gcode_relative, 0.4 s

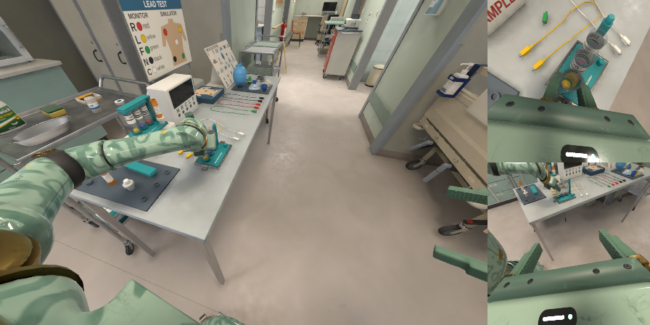R 416 -215 257, 36 82 -45, 93 -32 17, 110. L 588 379 80, 57 33 -75, 49 -87 -1, 31. Base. Camera 186 32 493, 66 28 -70, 39 -92 0

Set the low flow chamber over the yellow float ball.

T2 G91 G1 X3.5 Y1.5 Z-3.3 A-1.6 B2.6 C-0.1 S0.0
